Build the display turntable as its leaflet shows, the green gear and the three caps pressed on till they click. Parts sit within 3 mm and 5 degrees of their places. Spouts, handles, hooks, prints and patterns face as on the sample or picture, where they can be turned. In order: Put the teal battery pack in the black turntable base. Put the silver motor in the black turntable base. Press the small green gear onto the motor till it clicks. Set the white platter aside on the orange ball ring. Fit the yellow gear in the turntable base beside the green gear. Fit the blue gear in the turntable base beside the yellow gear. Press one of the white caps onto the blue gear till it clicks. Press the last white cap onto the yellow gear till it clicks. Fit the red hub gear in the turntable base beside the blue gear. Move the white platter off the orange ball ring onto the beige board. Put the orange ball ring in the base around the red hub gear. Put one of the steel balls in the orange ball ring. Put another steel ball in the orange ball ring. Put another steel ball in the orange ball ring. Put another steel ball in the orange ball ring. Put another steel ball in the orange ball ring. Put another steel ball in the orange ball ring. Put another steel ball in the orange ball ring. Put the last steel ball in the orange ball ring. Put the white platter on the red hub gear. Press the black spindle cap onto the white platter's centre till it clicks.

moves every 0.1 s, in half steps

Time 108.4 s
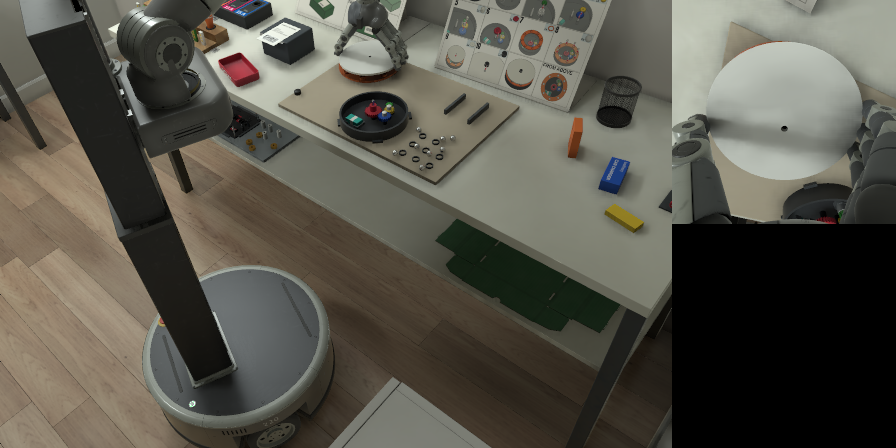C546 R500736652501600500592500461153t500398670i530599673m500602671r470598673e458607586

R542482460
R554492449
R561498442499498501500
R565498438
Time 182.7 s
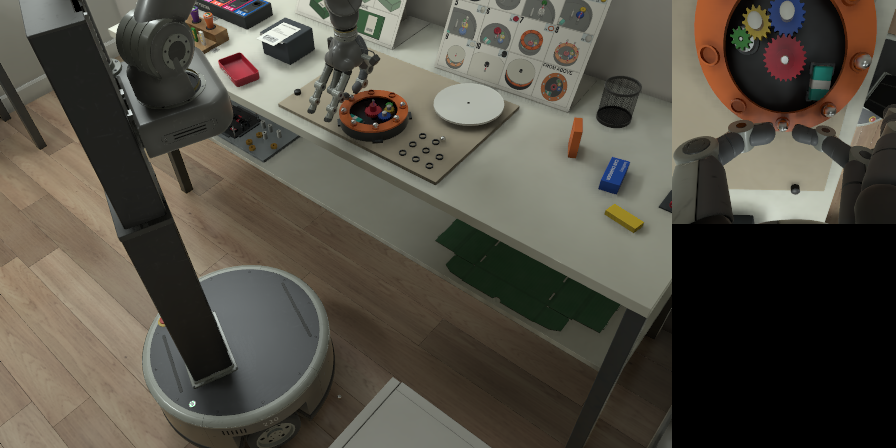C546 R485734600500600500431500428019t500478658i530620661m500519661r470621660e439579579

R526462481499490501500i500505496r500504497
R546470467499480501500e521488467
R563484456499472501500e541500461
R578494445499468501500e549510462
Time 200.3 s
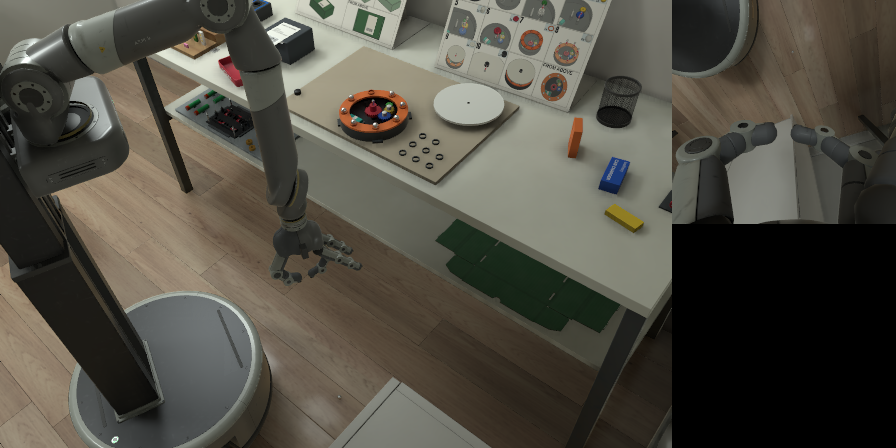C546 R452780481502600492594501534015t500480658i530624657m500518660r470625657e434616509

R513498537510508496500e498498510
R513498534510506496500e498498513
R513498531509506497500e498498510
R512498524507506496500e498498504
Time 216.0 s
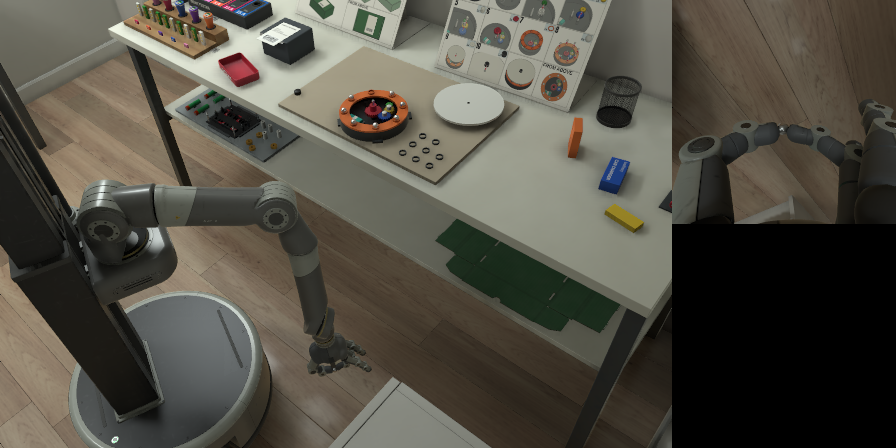C546 R457912493507600502596493527008t500483658i530599675m500514660r470598675e437746509

R500456500e500456500
R500458500e500458500
R500458500e500458500
R500458500e500458500
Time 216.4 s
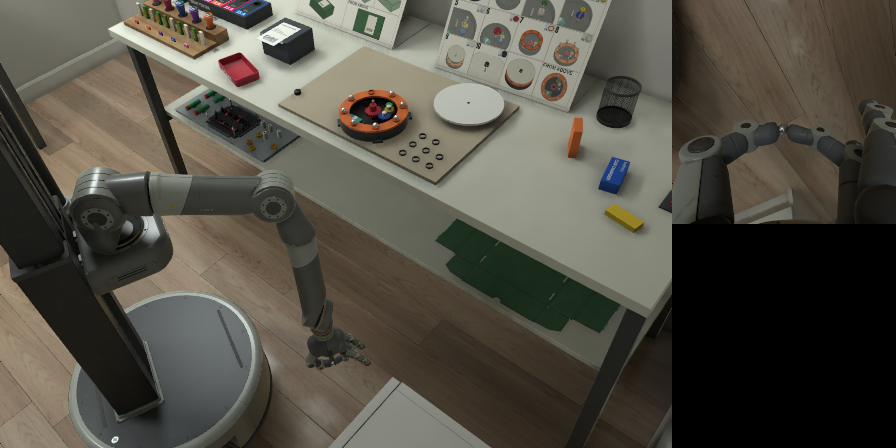C546 R457903493507600502596493527008t500483658i530599675m500514660r470598675e437737509

R500460500e500460500
R499462499e500462500
R499462499e500462500
R500460500e500460500
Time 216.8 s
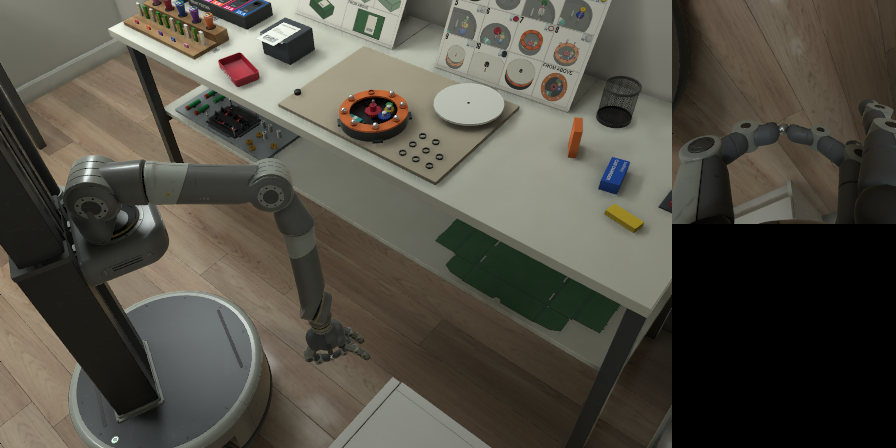C546 R457893493507600502596493527008t500483658i530599675m500514660r470598675e437728509

R500460500e500460500
R500462500e500462500
R500464500e500464500
R500462500e500462500
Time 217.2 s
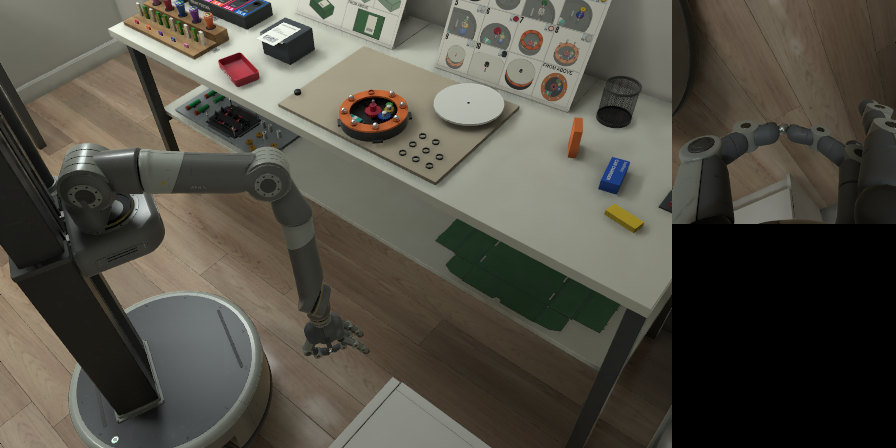C546 R457886493507600502596493527008t500483658i530599675m500514660r470598675e437720509

R500458500e500458500
R500458500e500458500
R499462501e499462499
R499458501e500458500
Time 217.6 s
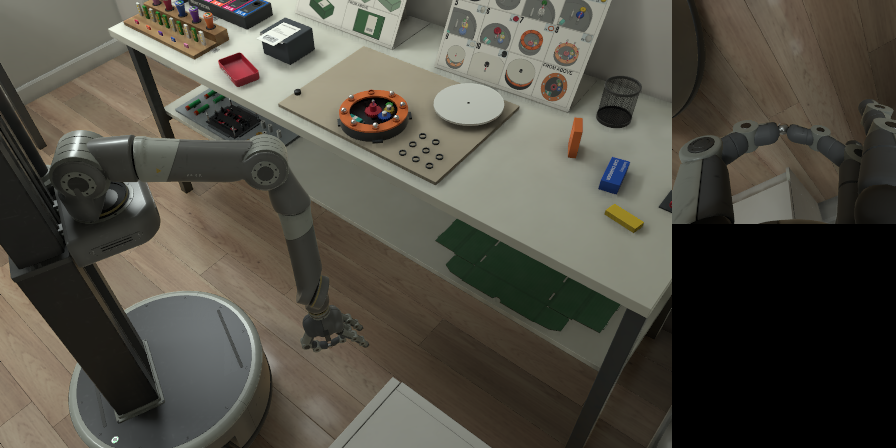C546 R457876493507600502596493527008t500483658i530599675m500514660r470598675e437711509

R500456500e500458500
R501458499e500458500
R500462500e500462497
R500460500e500460497
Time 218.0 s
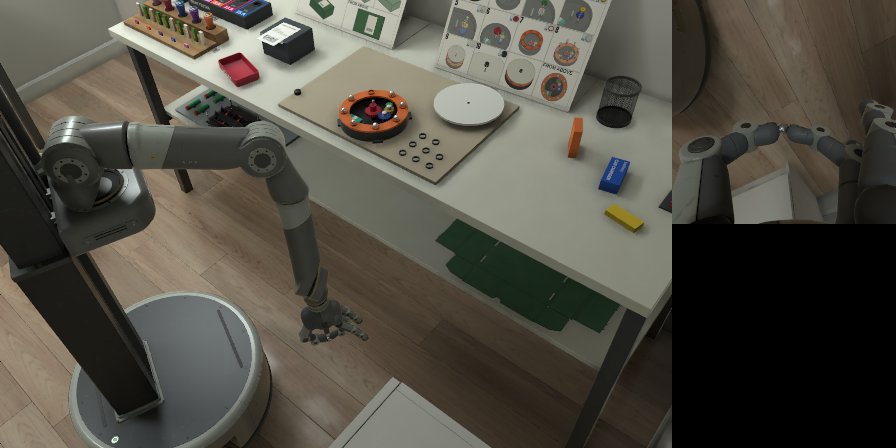C546 R457867493507600502596493527008t500483658i530599675m500514660r470598675e437702508

R500458500e500458500
R500458500e500458500
R500456500e500458500
R500458500e500458500
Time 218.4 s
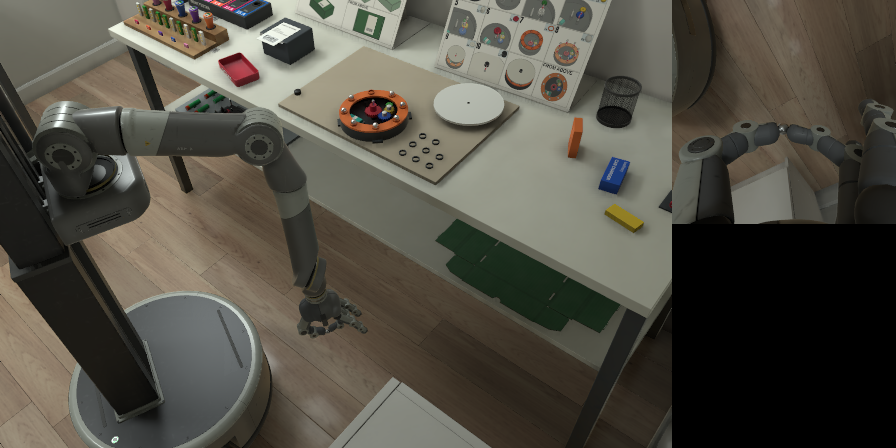C546 R457857493507600502596493527008t500483658i530599675m500514660r470598675e437692508

R500462500e500462500
R500468500e499468499
R500474500e499474499
R500482500e499482499
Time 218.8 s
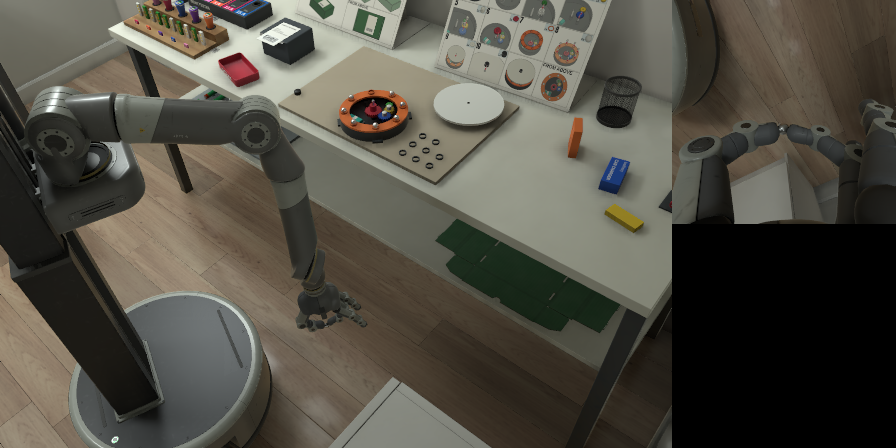C546 R457851493507600502596493527008t500483658i530599675m500514660r470598675e436685508

R497488500
hold
R500498500
hold
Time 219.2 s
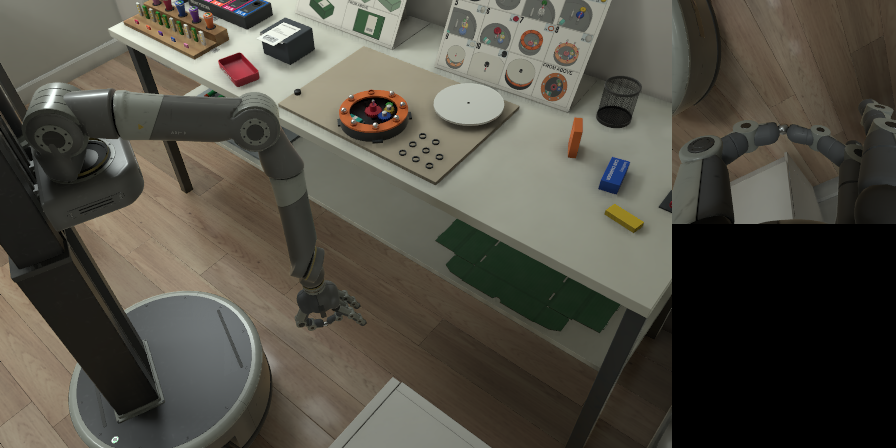C546 R457849493507600502596493527008t500483658i530599675m500514660r470598675e436684508

hold
R500492500
R500482500
R500470500
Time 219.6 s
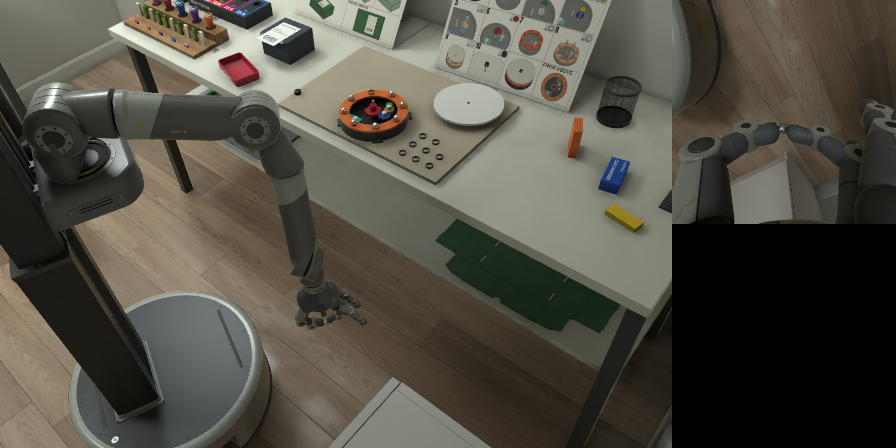C546 R457848493507600502596493527008t500483658i530599675m500514660r470598675e437682509

R500456500
R500442500
R500428500500500503500
R499412501
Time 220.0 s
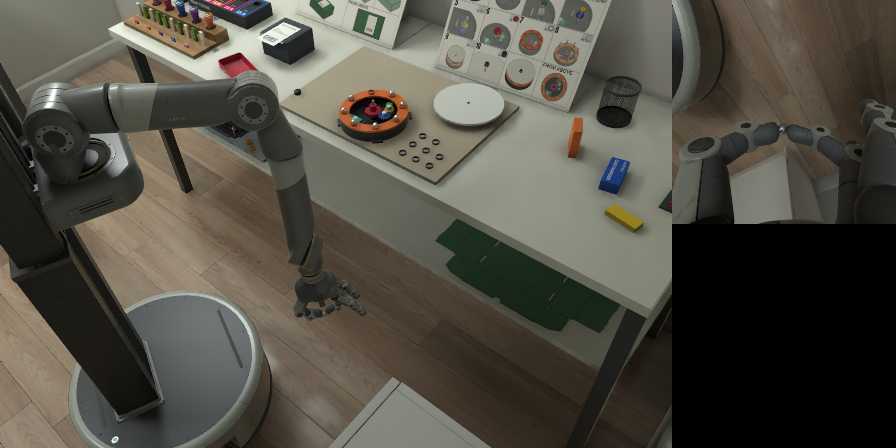C546 R458835493507600502596493527008t500483658i530599675m500514660r470598675e438670511

R497402500e497400497
R497396500e492398500
R499394499500500503500
R499394499
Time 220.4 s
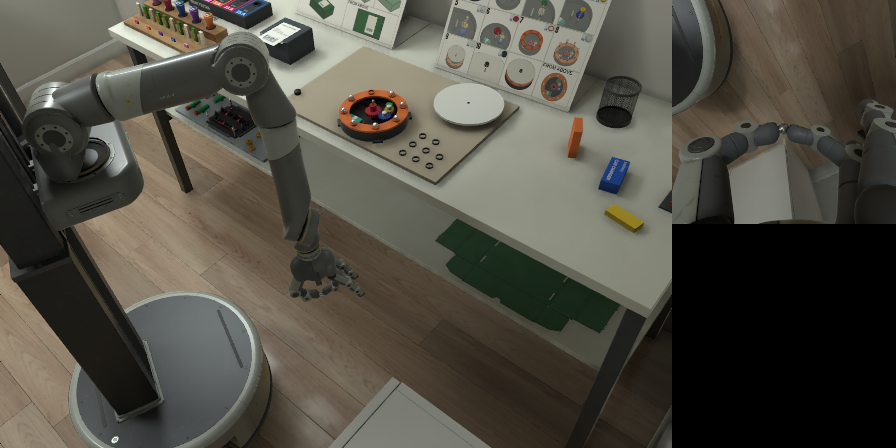C546 R458812493506600502596493527008t500483658i530599675m500514660r470598675e436648511

R497394500
R499394501500500503500
R499394499498500504500
R499394499
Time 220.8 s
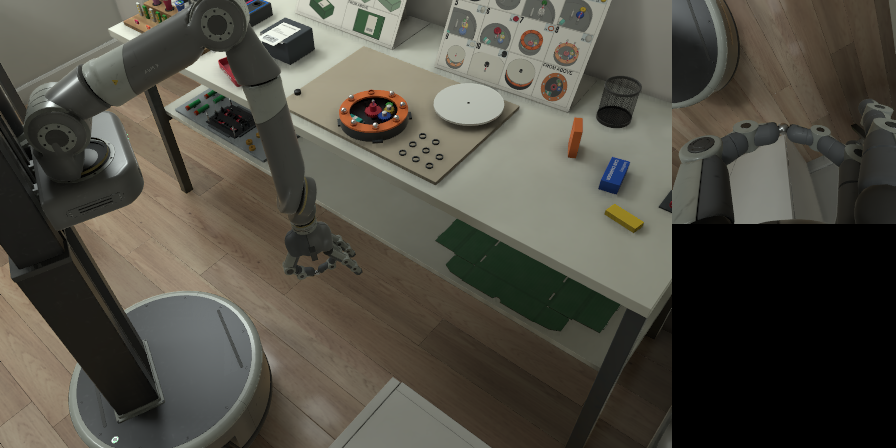C546 R457788493505600502596494527008t500483658i530599675m500514660r470598675e428628518

R499394501e449428551
R499394501
R498396504
R496394510498500504500
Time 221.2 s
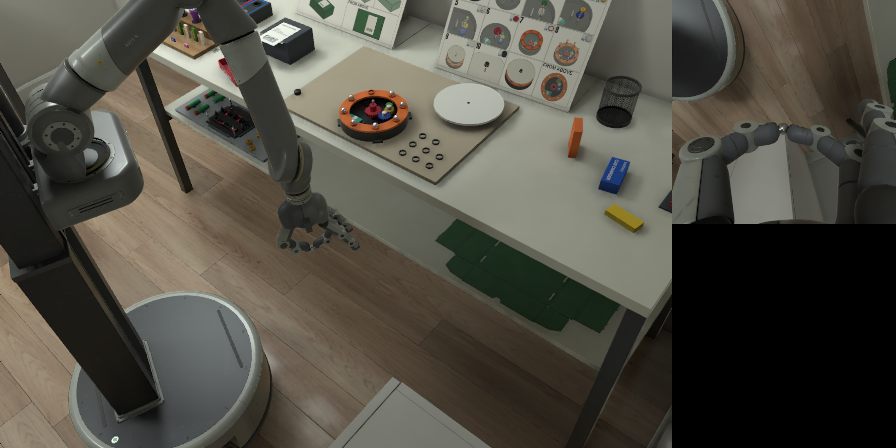C546 R457768493505600502596495527008t500483658i530599675m500514660r470598675e416611526

R491394520
R486394535e420438543
R480394546e411440543
R474400560
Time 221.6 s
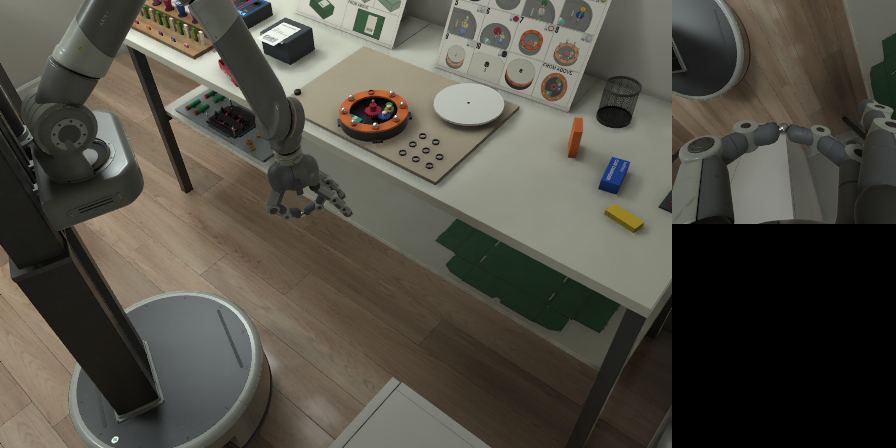C546 R454742500504600501596496527008t500483658i530599675m500514660r470598675e398596534

R470408570498500504500
R472422581
R476436594
R483452601e431486535
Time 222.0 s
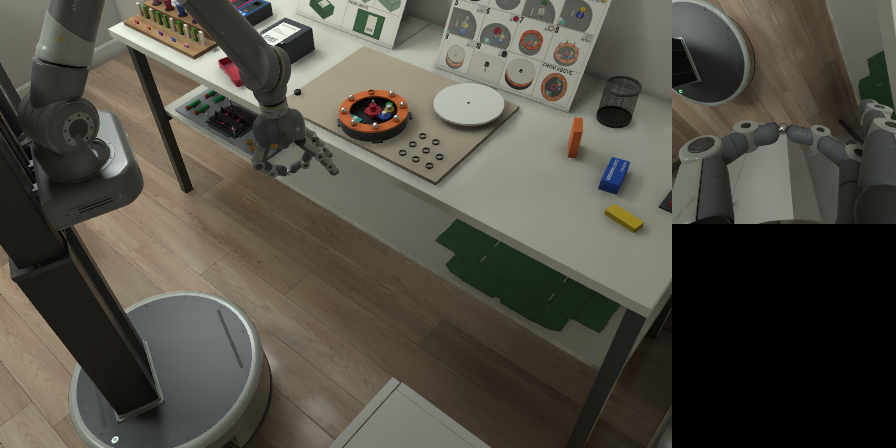C546 R447724518503600501596497527008t500483658i530599675m500514660r470598675e378586539

R489466604
R493480609500500503500
R494492607500500503500
R497498607
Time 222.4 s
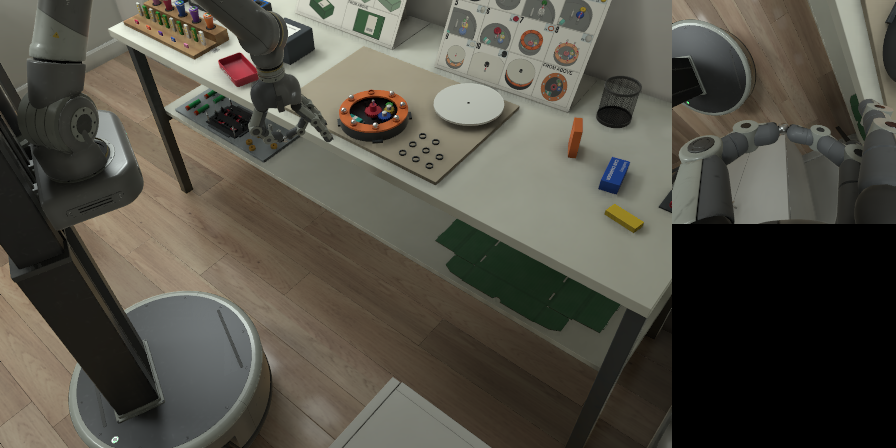C546 R445719541502600501596498526008t500483658i530599675m500514660r470598675e368587547

R496500606e478524546
R496500603500500503500
R497500599
R503500591
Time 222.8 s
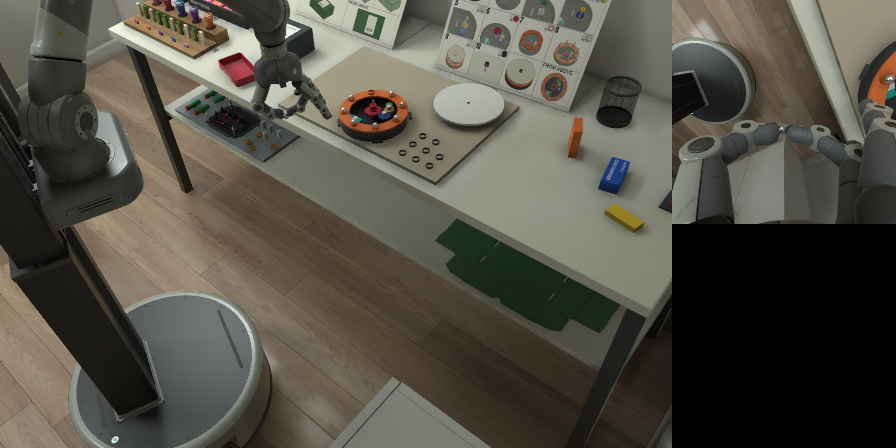C546 R444719564500600500596500526008t500483658i530599675m500514660r470598675e364593557

R506500579
R508500564
R509500550
R506498533
